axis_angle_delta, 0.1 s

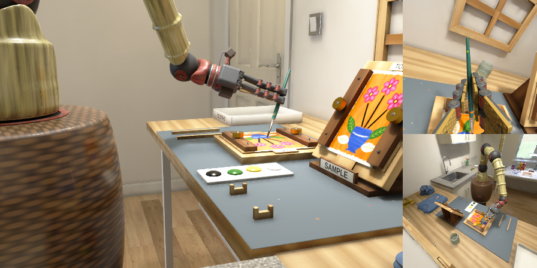R 736 125 145, 78 -54 -31, -40 -82 41, 9. Base. Camera -35 -666 270, 53 82 -21, 84 -54 -1

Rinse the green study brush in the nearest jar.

position: 0.2 -0.1 0.5; rotation: 0.87 0.32 -0.37 2.1; gripper: 0.0
base: 0.0 0.0 0.0
